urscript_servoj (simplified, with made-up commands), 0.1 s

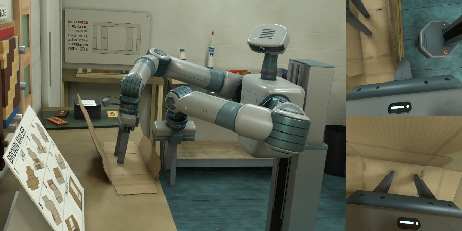R joints 107 -2 -104 77 102 -77 71, 634 128 16, 14 1 -99, 10 -100 0, 70. L joints 116 70 -106 123 113 -74 -34, 480 292 50, 4 -36 -93, -100 -10 -1, 0. Torso joints 559. Base. Camera 674 1583 551, -15 -96 -25, -99 14 6
right: servoj([1.8694, -0.0372, -1.8216, 1.3460, 1.7860, -1.3442, 1.2445])
right: rq_move(115)
left: servoj([2.0222, 1.2154, -1.8541, 2.1464, 1.9708, -1.2870, -0.5859])
left: rq_move(255)
set_torso([0.559])
set_base([0.000, 0.000, 0.0000])

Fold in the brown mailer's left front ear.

right: servoj([1.8581, -0.0366, -1.8303, 1.3508, 1.7768, -1.3341, 1.2487])
left: servoj([2.0065, 1.1997, -1.8789, 2.1406, 1.9547, -1.2484, -0.5905])
left: rq_move(254)
